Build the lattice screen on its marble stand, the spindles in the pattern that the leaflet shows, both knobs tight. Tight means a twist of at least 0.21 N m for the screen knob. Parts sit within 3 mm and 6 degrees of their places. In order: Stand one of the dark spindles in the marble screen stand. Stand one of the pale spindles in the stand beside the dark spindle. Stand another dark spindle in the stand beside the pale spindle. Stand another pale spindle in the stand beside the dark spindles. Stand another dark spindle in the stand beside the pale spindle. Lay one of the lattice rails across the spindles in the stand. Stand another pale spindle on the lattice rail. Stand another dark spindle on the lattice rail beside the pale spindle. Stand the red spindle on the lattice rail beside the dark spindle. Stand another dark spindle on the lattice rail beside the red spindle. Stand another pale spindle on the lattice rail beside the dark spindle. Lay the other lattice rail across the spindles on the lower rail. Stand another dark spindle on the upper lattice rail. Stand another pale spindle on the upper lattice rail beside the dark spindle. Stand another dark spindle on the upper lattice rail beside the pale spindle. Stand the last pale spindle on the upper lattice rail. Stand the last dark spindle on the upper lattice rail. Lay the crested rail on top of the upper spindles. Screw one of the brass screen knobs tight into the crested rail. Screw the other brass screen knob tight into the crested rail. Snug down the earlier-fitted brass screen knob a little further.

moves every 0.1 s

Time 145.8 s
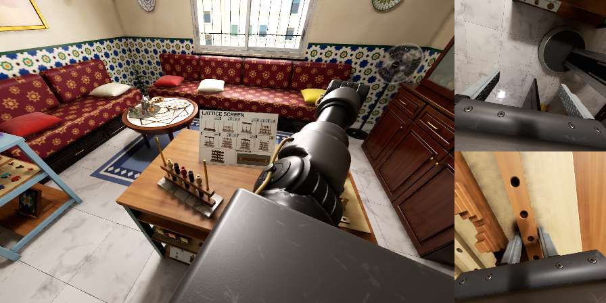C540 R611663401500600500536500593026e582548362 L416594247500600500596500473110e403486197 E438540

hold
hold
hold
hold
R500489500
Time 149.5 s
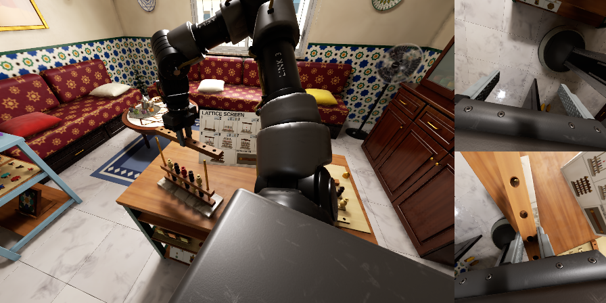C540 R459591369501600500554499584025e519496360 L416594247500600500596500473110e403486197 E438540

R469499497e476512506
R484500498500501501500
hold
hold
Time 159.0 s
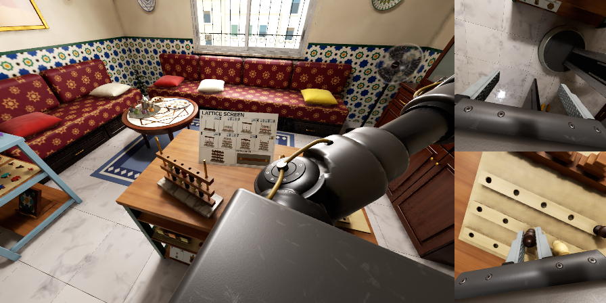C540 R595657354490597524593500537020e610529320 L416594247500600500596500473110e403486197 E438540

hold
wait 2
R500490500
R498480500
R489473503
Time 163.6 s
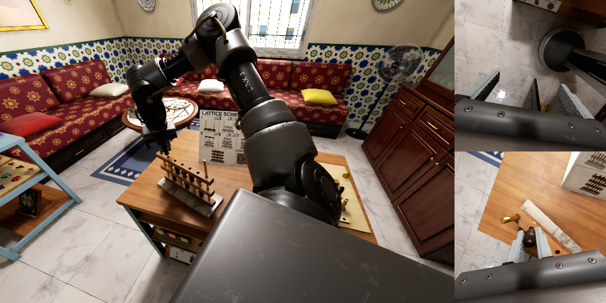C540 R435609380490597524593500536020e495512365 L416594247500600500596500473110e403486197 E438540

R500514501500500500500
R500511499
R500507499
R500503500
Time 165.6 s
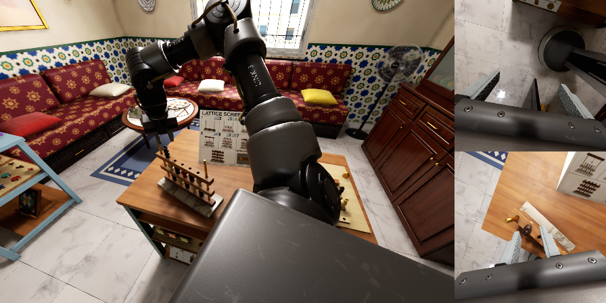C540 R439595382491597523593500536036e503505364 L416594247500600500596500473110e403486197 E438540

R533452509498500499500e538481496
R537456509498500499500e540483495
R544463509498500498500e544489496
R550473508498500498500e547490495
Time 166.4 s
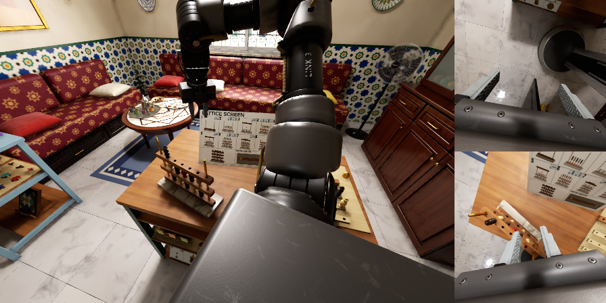C540 R476575387492598518593501537039e540496359 L416594247500600500596500473110e403486197 E438540

R557519499e551507491
R556522498e550515493
R554525497e547516492
R553527496e545517489
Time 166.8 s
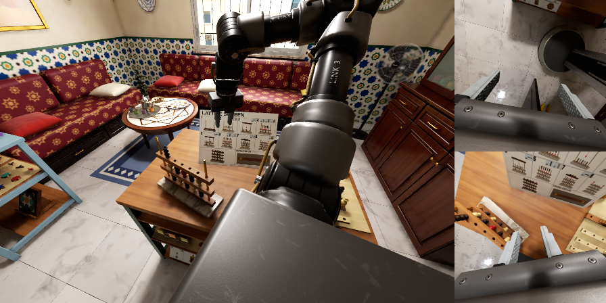C540 R498584386492598518593501537039e561502356 L416594247500600500596500473110e403486197 E438540

R553528496e544518487
R553529495
R552529494
R552529494500501499503
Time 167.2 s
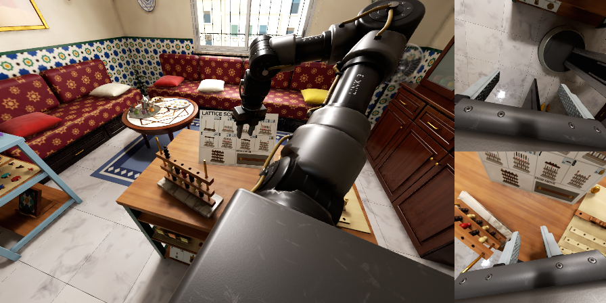C540 R519595384492598518593501537039e579510350 L416594247500600500596500473110e403486197 E438540

R552528492
R553528491
R552528489
R552528488499500499500
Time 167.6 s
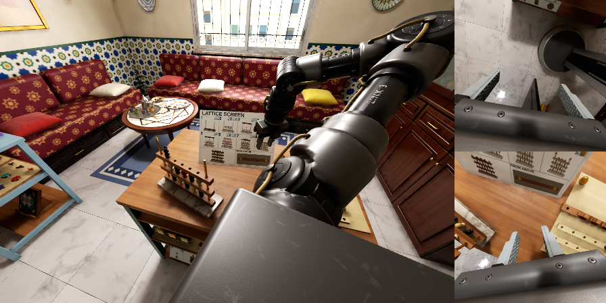C540 R539607381493598518593500536042e593514338 L416594247500600500596500473110e403486197 E438540

R552527486
R552527485
R552526483
R551526481499500499500
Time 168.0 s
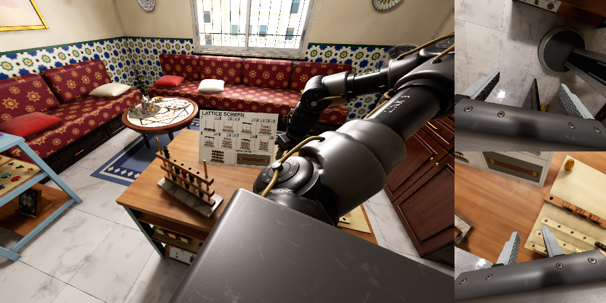C540 R560618375493598517593500537042e603518325 L416594247500600500596500473110e403486197 E438540

R551525479
R550524478
R550523476499500500500
R549523475498500499500e515514467
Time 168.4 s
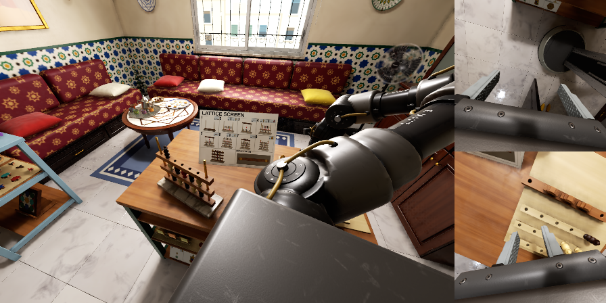C540 R580627366493599516593500537042e610523312 L416594247500600500596500473110e403486197 E438540

R548523474e509505473
R547523475e500492486
R546523476499500499500e496486496
R542522477e497493500
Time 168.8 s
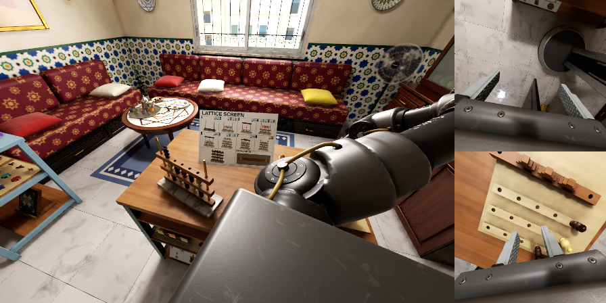C540 R599637356494599514593500537042e611522305 L416594247500600500596500473110e403486197 E438540

R532519482499500500500e499499503
R523515488499500500500e499501506
R512509494e499501506
hold
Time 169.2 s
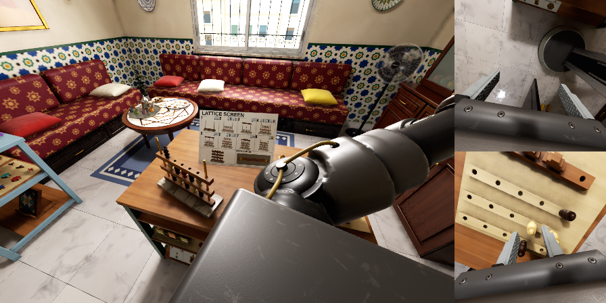C540 R608643351494599513593501537042e611522306 L416594247500600500596500473110e402486197 E438540

hold
hold
hold
R500508499e499503508
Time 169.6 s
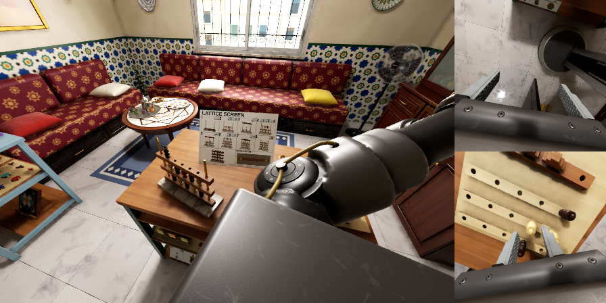C540 R609643350494599513593500537042e611522306 L416594247500600500596500473110e403486197 E438540

R500517499e499507515
R500525500
R500527501
R500525500
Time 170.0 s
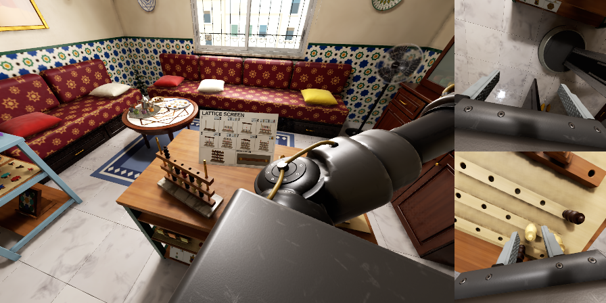C540 R609652350494599513593501537042e612527311 L416595247500600500596500473110e403486197 E438540

R500518499
R500510499
hold
hold
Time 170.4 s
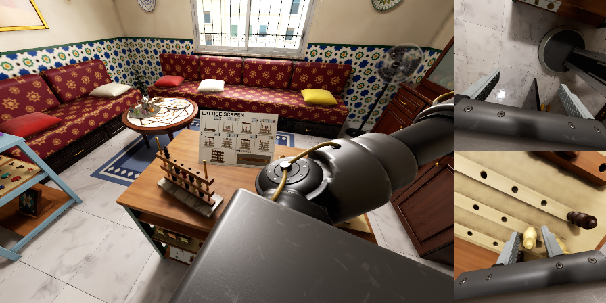C540 R609657350494599513593501537042e613532312 L416594247500600500596500473110e402486197 E438540

R500499500500501500460
R500500500500501500460
R500500499500500500464
hold
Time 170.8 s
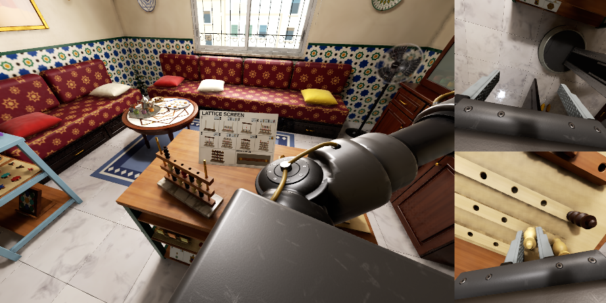C540 R609657350495599513593500536023e613532312 L416594247500600500596500473110e403486197 E438540

hold
R500500500
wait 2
R500490500
R498479501
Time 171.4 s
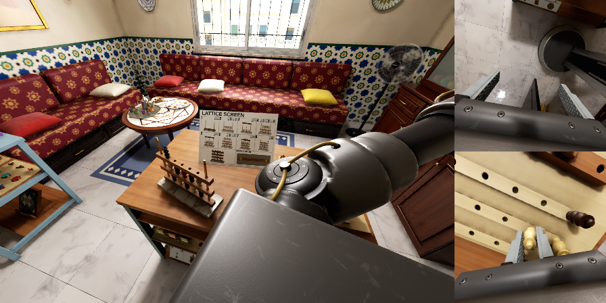C540 R609655350495599513593500537022e612531312 L416594247500600500596500473110e402486197 E438540

R487472503
R474472507e486471511
R462471511e480468520
R454471514
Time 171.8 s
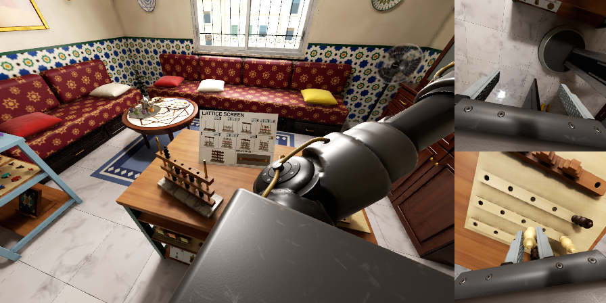C540 R598643354495599513593500537022e607519316 L416594247500600500596500473110e403486197 E438540

R451472515500500500500
R450472515
R450473514
R449473515
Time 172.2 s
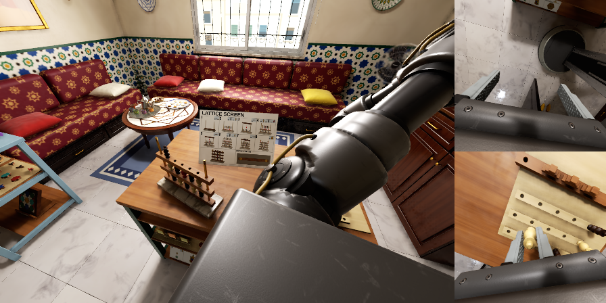C540 R578632360495599513593500536022e598509324 L416594247500600500596500473110e403486197 E438540

R449475515
R448477514e478487520
R447479513e481493520
R446479513e479494522
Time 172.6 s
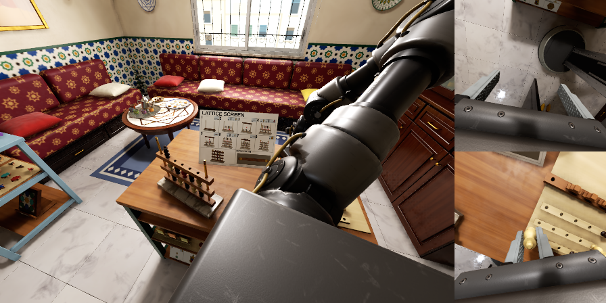C540 R560624365495599513593500536022e590503332 L416594247500600500596500473110e403486197 E438540

R446481513
R445482513
R443484512
R443485512
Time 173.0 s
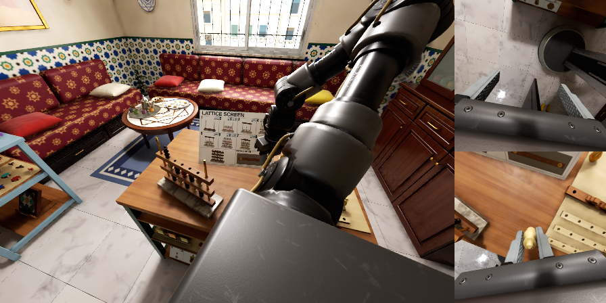C540 R535616370495599513593500536022e578501343 L416594247500600500596500473110e403486197 E438540

R443486512
R442487511
R442489510e457499526
R441490510e453497523
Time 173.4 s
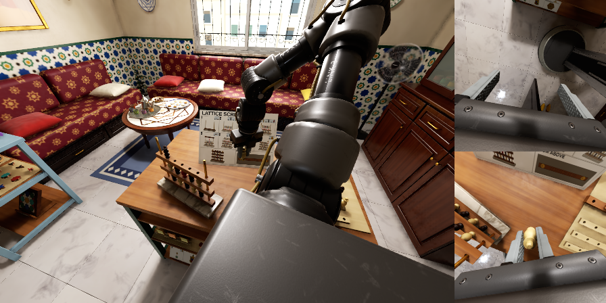C540 R512611375496599513593499536022e562501354 L416594247500600500596500473110e403486197 E438540

R441490509e451496518
R441490507e449494513
R441490505
R441490504
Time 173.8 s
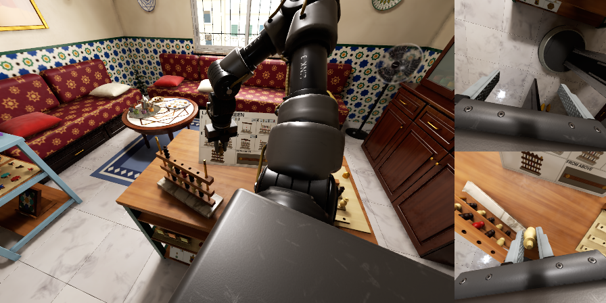C540 R489607378496599513593499536022e542498360 L416594247500600500596500473110e403486197 E438540

R440491502e449497505
R441492499e456507508
R442493494e459513510
R443494490e458513507
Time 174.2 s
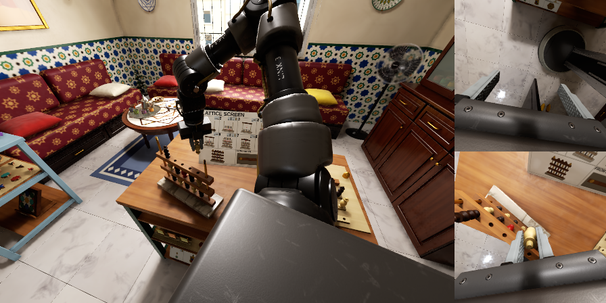C540 R466604377495599513593500536022e523499363 L416594247500600500596500473110e403486197 E438540

R445496487e457514506
R449498487e461518506
R460502489e469518505
R472505492e476512502
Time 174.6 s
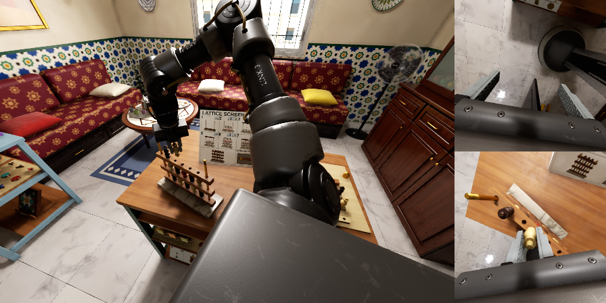C540 R447604373495599513593500536022e507505365 L416594247500600500596500473110e403486197 E438540

R486504496
hold
hold
hold
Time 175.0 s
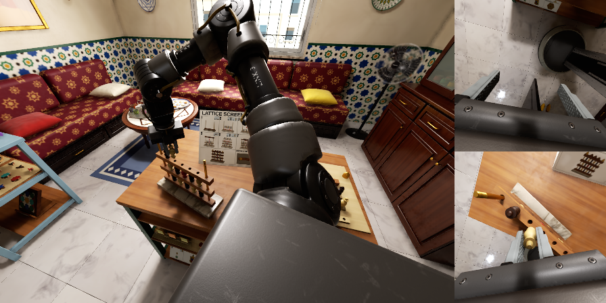C540 R445605372495599513593500536022e503507365 L416594247500600500596500473110e403486197 E438540

hold
R498506505
R496513509
R497516508
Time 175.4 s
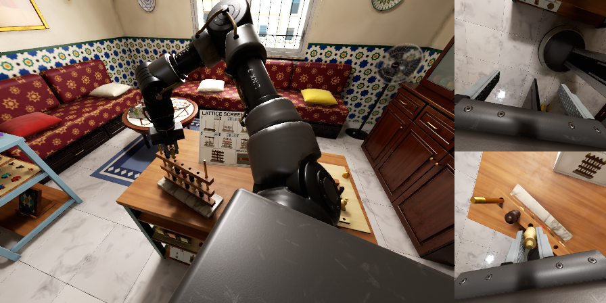C540 R444609374495599513593500536022e502509366 L416594247500600500596500473110e403486197 E438540

R498515504
R500513501
R500511499
R500507499
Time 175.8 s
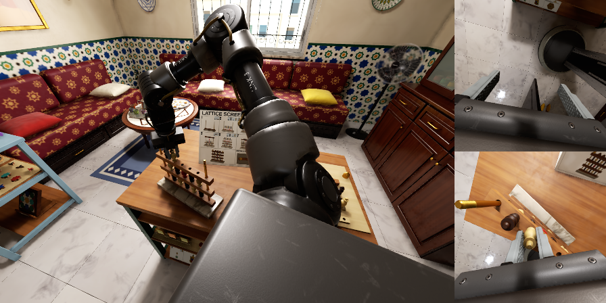C540 R444614375495599513593500536022e500512367 L416594247500600500596500473110e403486197 E438540

hold
hold
R500500500500500500514
hold
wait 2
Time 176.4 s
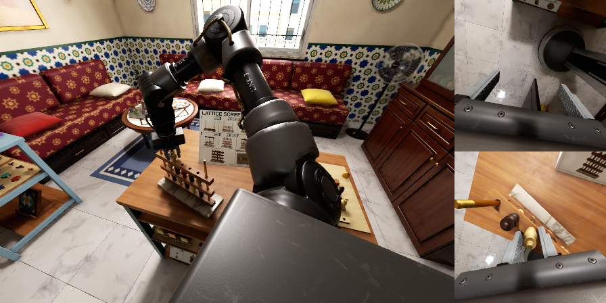C540 R444614375495599513593500536037e500512367 L416594247500600500596500473110e403486197 E438540

R500500500
hold
hold
R500489500
R501476500
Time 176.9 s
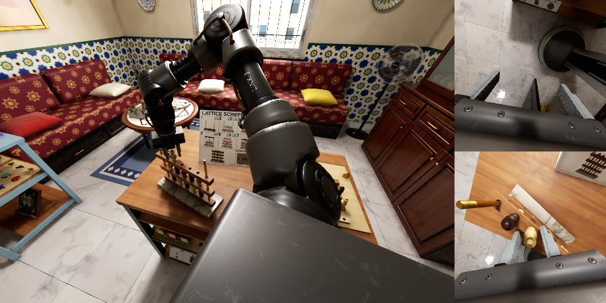C540 R444611375495599513593500536036e500511367 L416594247500600500596500473110e403486197 E438540

R505462503
R511454506499499499500
R520451512498499499500
R529454517497499499500
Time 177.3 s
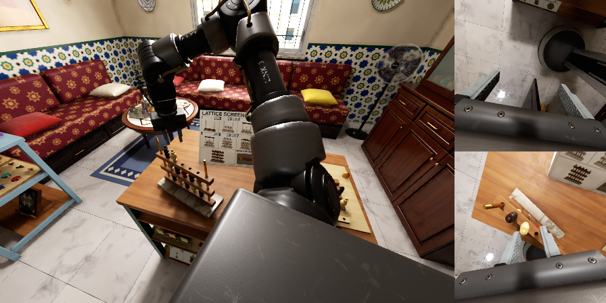C540 R449594378495599511593500537036e509503364 L416594247500600500596500473110e403486197 E438540

R539459518497499499500e542488498
R545464514497499498500e544492498
R551470506497499498500e547493496
R554476497498499498503e549489489
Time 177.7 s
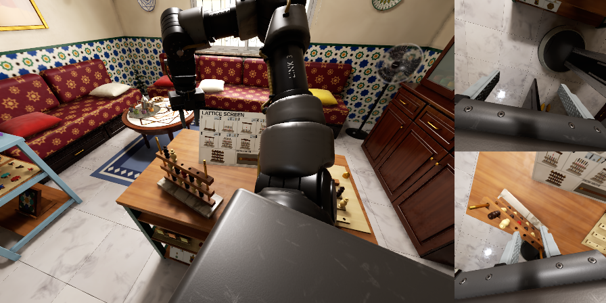C540 R467580382496600507592501539036e527499362 L416594247500600500596500473110e403486197 E438540

R556482490498499498500e551486484
R557488486e552488481
R558497486498499499500e552493480
R559506487e552502483
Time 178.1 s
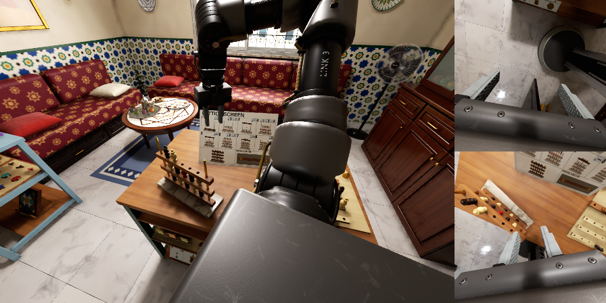C540 R490576377497600505592501540039e548495356 L416594247500600500596500473110e403486197 E438540

R559513489e550504482
R558518490499500498503e549510484
R557520491e545509481
R556521491e542508477
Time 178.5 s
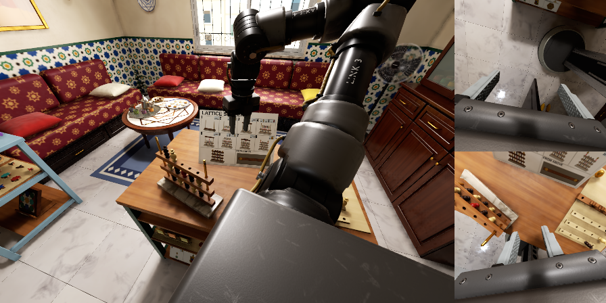C540 R512583373498600503592500540042e568498349 L416594247500600500596500473110e403486197 E438540

R557522492499500499500e542509475
R555523492
R555524493
R555525494
